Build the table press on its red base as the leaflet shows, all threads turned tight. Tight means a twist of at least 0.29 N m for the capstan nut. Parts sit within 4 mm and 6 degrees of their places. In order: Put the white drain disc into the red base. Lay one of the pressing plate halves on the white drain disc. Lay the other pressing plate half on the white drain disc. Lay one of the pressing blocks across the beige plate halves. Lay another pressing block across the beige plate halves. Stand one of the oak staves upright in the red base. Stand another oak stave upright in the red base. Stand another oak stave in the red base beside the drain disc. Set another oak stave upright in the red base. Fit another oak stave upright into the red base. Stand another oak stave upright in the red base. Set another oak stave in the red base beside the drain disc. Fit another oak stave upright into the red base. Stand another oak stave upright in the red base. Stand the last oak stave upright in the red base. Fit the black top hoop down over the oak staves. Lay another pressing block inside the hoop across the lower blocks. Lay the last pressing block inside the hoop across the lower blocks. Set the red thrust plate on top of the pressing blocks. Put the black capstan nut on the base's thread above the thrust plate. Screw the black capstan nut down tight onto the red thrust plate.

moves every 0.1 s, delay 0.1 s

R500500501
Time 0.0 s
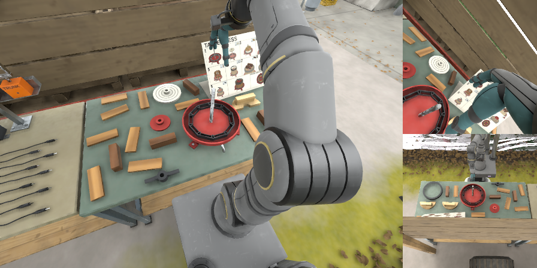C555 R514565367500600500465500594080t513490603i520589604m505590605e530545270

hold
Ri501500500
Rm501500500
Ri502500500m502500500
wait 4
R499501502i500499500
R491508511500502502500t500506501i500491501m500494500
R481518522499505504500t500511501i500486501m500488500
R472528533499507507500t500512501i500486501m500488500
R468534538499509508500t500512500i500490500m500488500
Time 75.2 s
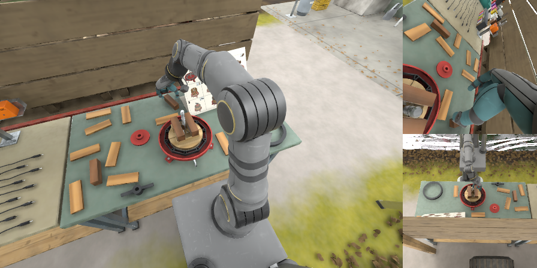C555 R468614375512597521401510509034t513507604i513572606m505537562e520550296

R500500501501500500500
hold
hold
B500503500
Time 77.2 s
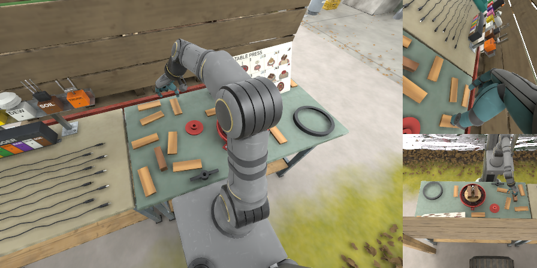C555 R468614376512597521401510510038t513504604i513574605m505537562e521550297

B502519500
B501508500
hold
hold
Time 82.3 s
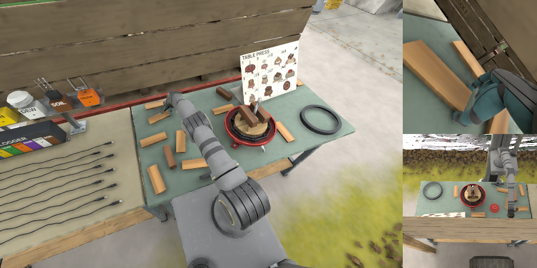C556 R451684418500600500445500583029t513510604i513569605m505537562e498609331

Rt500504500i500495500m500500499
R500498500t500506499i500494499m500500497
R499487499499500502500t500507499i500493499
R498472498498500504500t501508499i501493499m500500497
R497455497496500508500m501500497
R495444496493500510500
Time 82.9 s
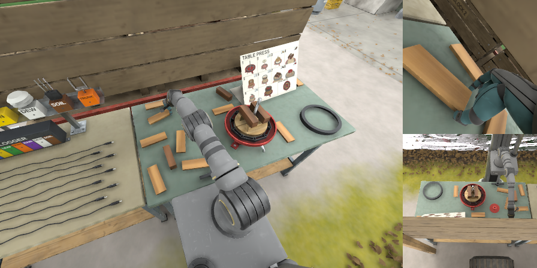C556 R450680418498600499445500583028t513511604i512567605m505537559e498605331

R493437495492500512500t500507500m500500497
R493437495491500513500
R494445496493500511500
R496457497494499509500m500501498
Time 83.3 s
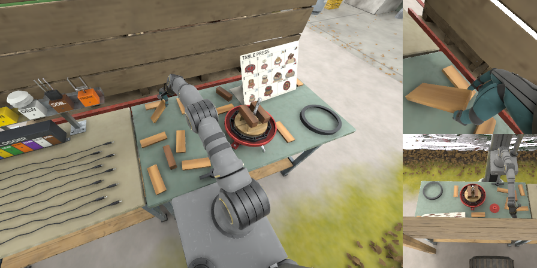C555 R448659416484598490445500583028t513511604i513567605m505537556e502593331

R497474498
R499488499498500503500
hold
hold
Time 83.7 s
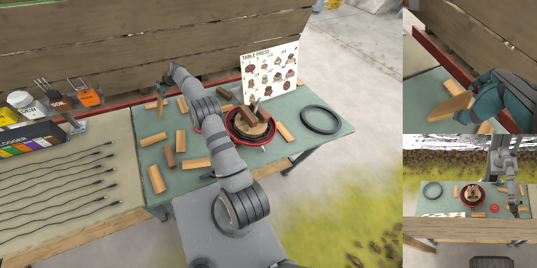C556 R446647415476596484444500583029t513511605i513567605m505538554e504590331

hold
R514493493501500499500t501511499i500490499
R528487486503499497500t501512499i500489499m500500499e511458485
R542480478504499496500i501488499
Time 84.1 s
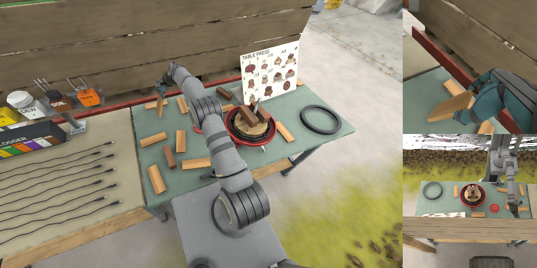C556 R447647414476596484445500583029t513511605i513567605m505538554e505588330

R548479473504499496500
R551480471504499496500
R553481470504498496500t501512498
R553483470504498495500
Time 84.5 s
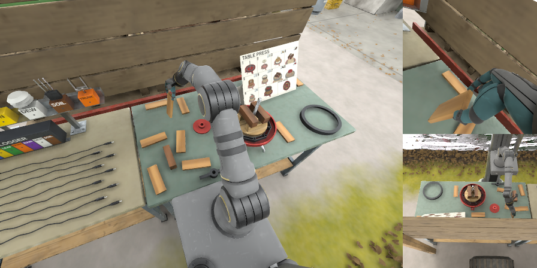C555 R463640406481598490444497583028t513511605i513567605m505538553e513568321

R553484470504498495500
R553485471504498495500
R554486471504498496500
R554488471504498496500
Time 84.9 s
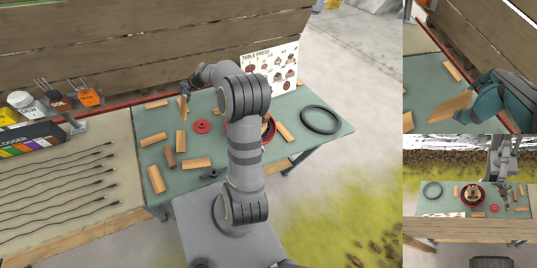C555 R483634395486599496442496581028t513512604i513567605m505538553e523556309

R555489471504498496500
R554489471504499495500
R554490471505499495500
R554491470505498496500
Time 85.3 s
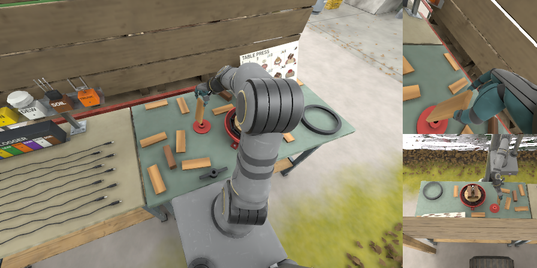C555 R503630385491600501440494580028t513512604i513567605m505538553e529549296

R555492470504498496500
R555492471504498496500
R555493471504498496500
R554494472504498496500
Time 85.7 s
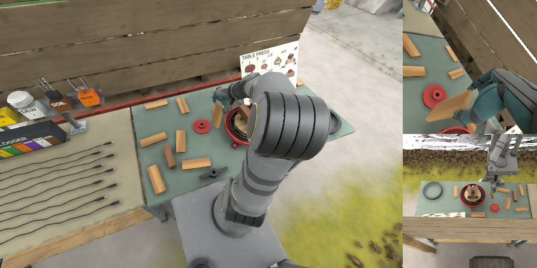C555 R522627374496600508438492578028t513512604i513567605m505538553e530546284

R552497475504498496500
R545502484503499498500
R536508494502499500500
R525511503501500501500
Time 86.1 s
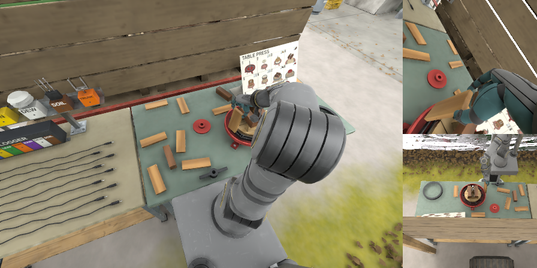C555 R541626365500599514436490576028t513512604i513567605m505538553e531546278

R516511507501500501500
R508507505
R503503503
hold
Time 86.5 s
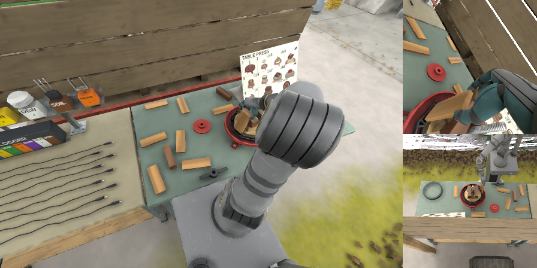C555 R548630366499599515436488576028t513512604i513567605m505538553e534546284

hold
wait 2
R499500501
R498500501
hold
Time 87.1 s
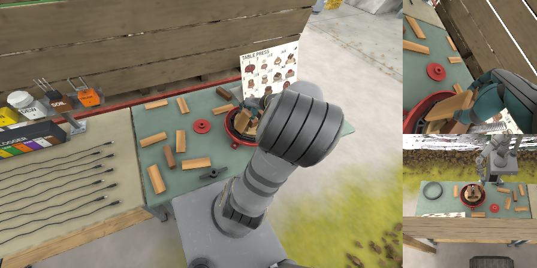C555 R548630366499599515436488576028t513512604i513567605m505538553e534546284

hold
hold
R503505501501500501500
R505510502
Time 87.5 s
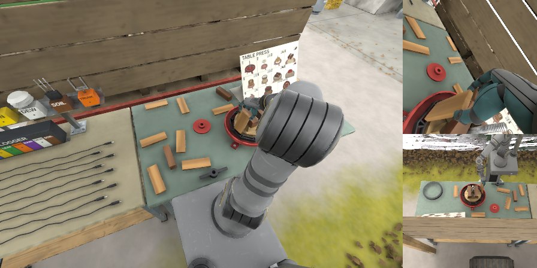C555 R548630366499599515436488576028t513512604i513567605m505538553e534546284

R504512502
R502510502500500501500
R501505501497500504500
R501502501494499507500
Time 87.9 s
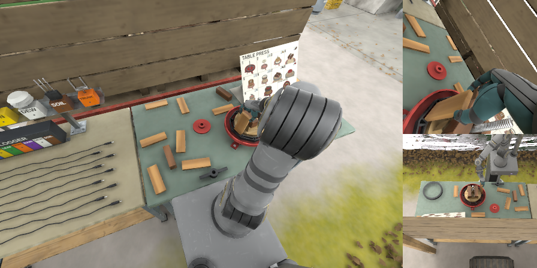C555 R549634367497599516436486576028t513512604i513567605m505538553e535547287

R502500500492499508500
R503500500491499507500
R499501504491500502500
R494503508491500497500
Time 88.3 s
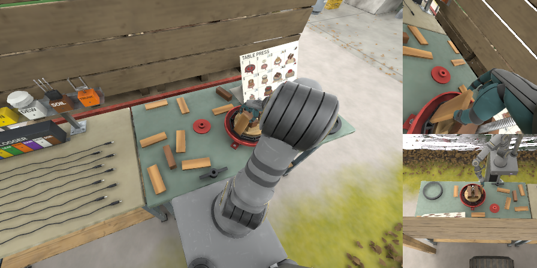C555 R550635366488599506436488576028t513512604i513567605m505538553e537548291

R492505510493500494500
R493507508496500494500
R495507505501500494500
R497507502504500493500
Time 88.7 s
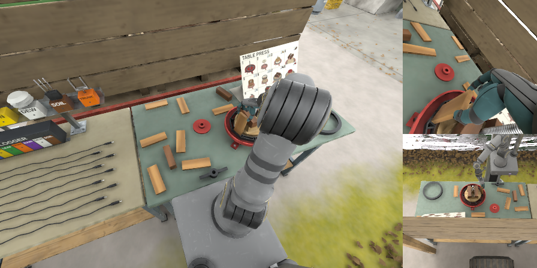C555 R547637369494600498436498577028t513512604i513567605m505538553e537549294

R498506500506500492500
R499506499505499492500
R499504499
R500502500501500498500
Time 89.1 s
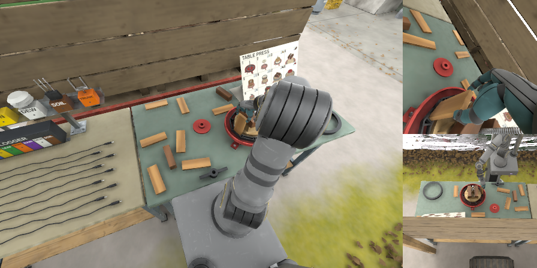C555 R547639369504600505435498576028t513512604i513567605m505538553e535548292

hold
hold
Rt500509499i500491499
Rt500503500i500497500
Rt500499500i500501500
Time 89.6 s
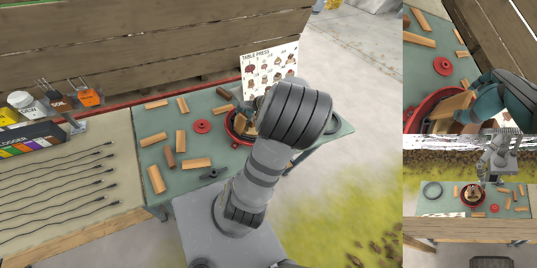C555 R547639369504600506436498577028t513512604i513567605m505538553e535548291

Rt500498500
Rt500498500i500501500
Rt500498500i500502500
Rt500497500i500503500
hold
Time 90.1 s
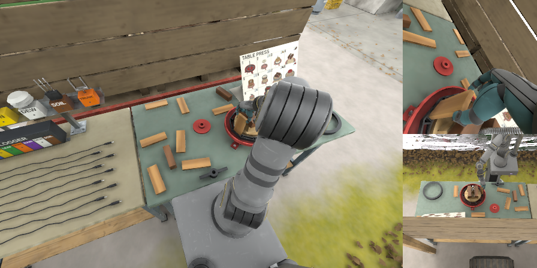C555 R547639369504600505436499577032t513509604i512570605m505538553e535548292

R499498500
R499492500
R500484500
R501479501
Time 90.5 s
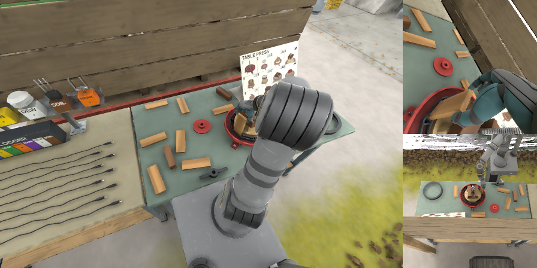C555 R547638369504600505436499577035t513507604i512572605m505538553e535548291

R501480501i500499500m500499504
R500486501m500500505
Rm500500505
Rm500500505
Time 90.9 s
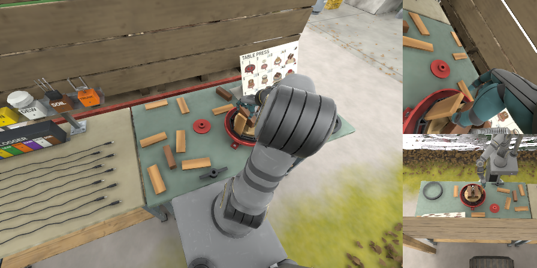C555 R547631369504600506436499577035t513507604i512572605m505537557e534547288

Rm500499504
Rm500499503
Ri500501500m500500502
Rt508506501i501509499m500500506
Rt532524496i506528493m499509527
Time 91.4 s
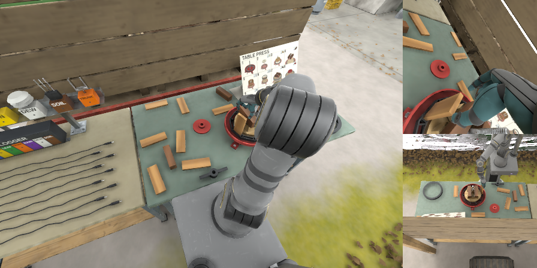C555 R547631369504600505436499577034t513507604i512571605m505536562e534547287

Rt544545483i510540483m498544543
Rt534558469i513539477m499587521
Rt515547472i510525480m501584497
Rt502527482i507513486m501552481
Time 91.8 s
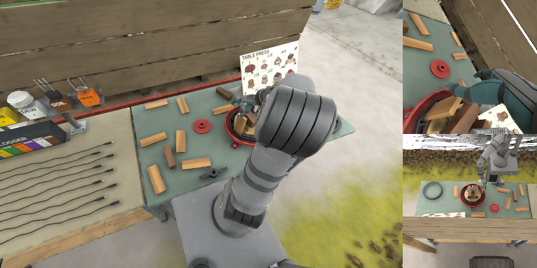C555 R547631369504600505436499577035t557545592i521610592m503575607e534547287

Rt499512491m501521482
Rt498505497
Ri501501499
R498501502t499501500i500496505m500498503
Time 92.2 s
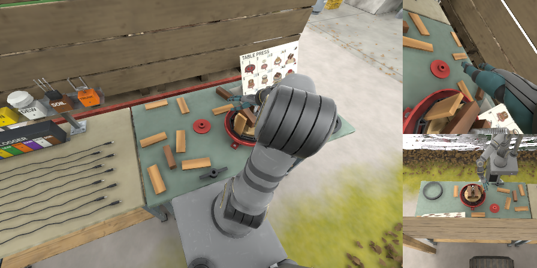C555 R547631369504600505436499577041t559572573i528622578m505631584e534547287

R486503510500501502500i499491510m500492509
R473506520500502505500i499490511m500490510
R468507524500503506500i499489510m500491508
R469507523500503505500i498485511m500488509
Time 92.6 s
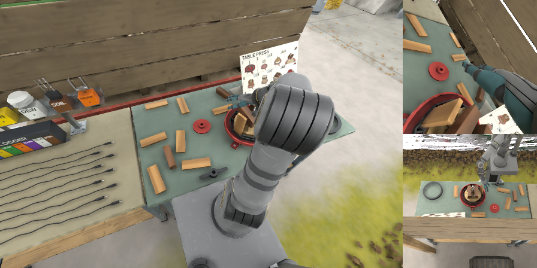C555 R542632373502600505437497577034t558573573i528615586m505625590e534547289

R472506521500503505500i498484510m500481512
R472506521500503505500i497482508m500477512
R464508527500504507500t499501499i499496502m500494504
R457510532500505508500t498502499i498489504m500485505
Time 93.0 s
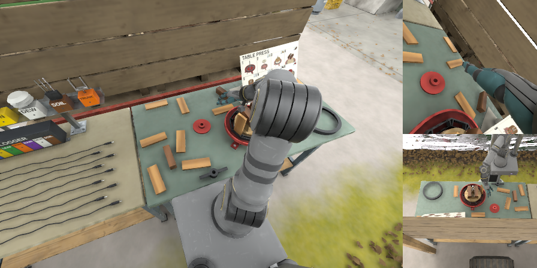C555 R531635380495600505440493580015t558573573i525597599m505605603e533549295

R457510532500505508500t497502499i497480505m500476505
R465508526501504506500t496503499i497478504m500473505
R479505516t501499500i501503499m500504499
R491502507501501502500t503498501
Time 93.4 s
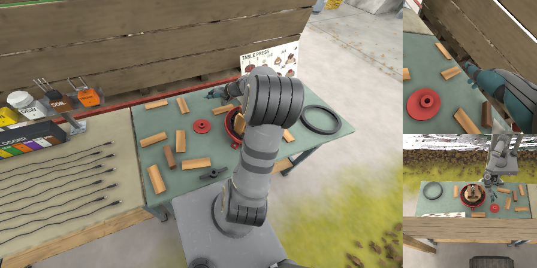C555 R516638391487599505446489583000t555576572i522578604m504582610e532553303

hold
hold
hold
hold
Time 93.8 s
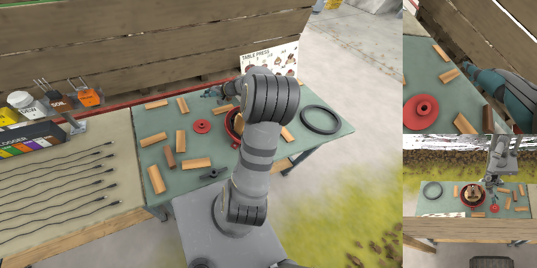C555 R514639393485599506447487583006t558574573i524590601m505596607e532553305

hold
hold
R501499500
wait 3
R500500500 B500501500
B501509500
R500500500 B503524500
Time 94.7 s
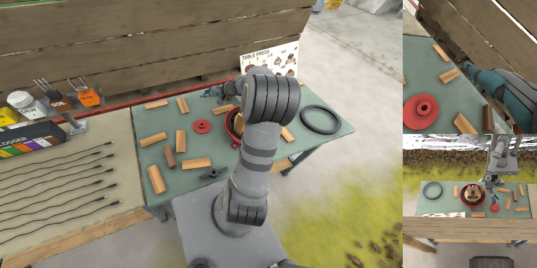C555 R514639393485599506447487583007t558574573i524590601m505596607e532553305

B505539500
B507548500
B507548500
B505540500
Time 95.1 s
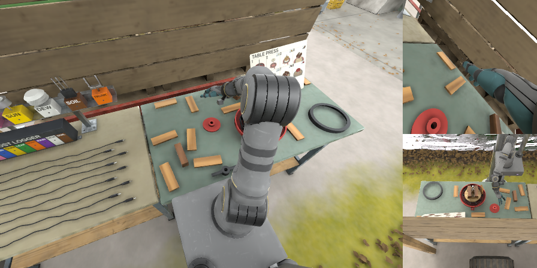C555 R514639393485599506446487583007t558574573i524590601m505596607e534553305

B503525500
hold
hold
hold
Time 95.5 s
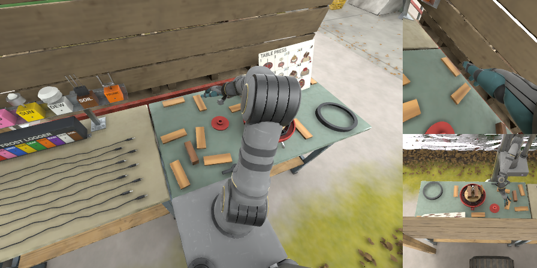C555 R515639393485599506447487583007t558574573i524590601m505596607e532553305

hold
hold
hold
hold
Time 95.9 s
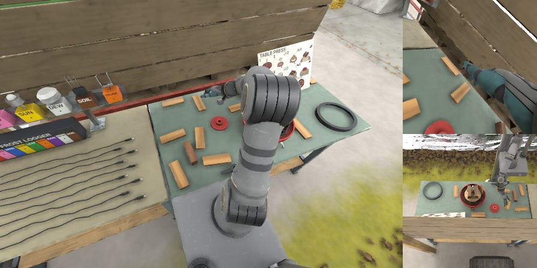C555 R514639393485599506447487583007t558574573i524590601m505596607e532553305

R500501500
R500506500e500506500
R500513500e500514500
R500522501e500522500
R500528501e501526502
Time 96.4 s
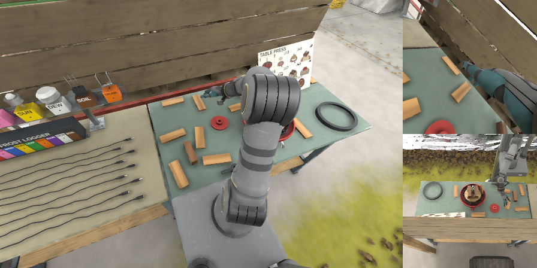C555 R514639393485599506447487583007t558574573i524590601m505596607e532553305

R500531500e501527503
R501528500e500525501
R500525500e500525501
R500523500e500524500
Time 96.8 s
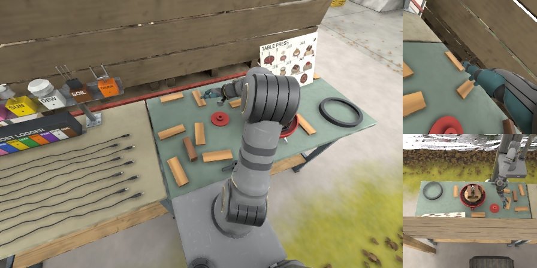C555 R514641393485599506446487583007t558574573i524590601m505596607e532554305

R500523500e500524500
R500523500e500524500
R500523501e500524500
R500520501e500523498
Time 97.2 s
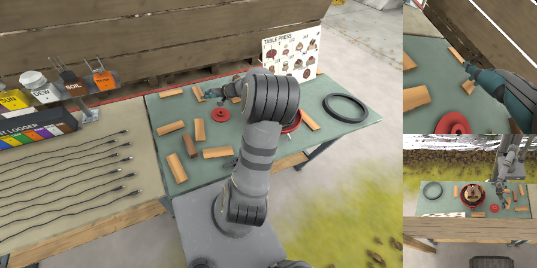C555 R514640393485599506446487583007t558574573i524590601m505596607e532554305

R500514501e499519497
R500506500
hold
hold
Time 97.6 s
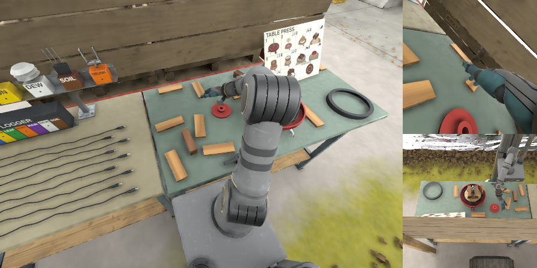C555 R514639393485599506447487583007t558574573i524590601m505596607e532553305

hold
hold
hold
R487501510500502502500
R472502521500503505500
